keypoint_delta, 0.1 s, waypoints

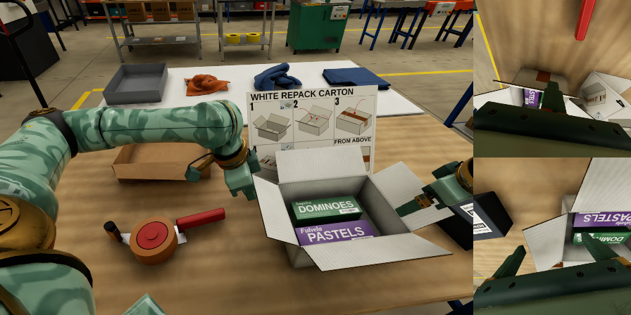R 421 418 324, -3 94 33, -95 8 -31, 110. L 32 415 347, 32 95 4, -13 0 99, 0. Base. Head 38 41. Camera 571, 0 66 75, 100 0 0

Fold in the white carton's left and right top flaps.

R487502498499500501498498501 L525486502503500501503500501 B500500500 E498500
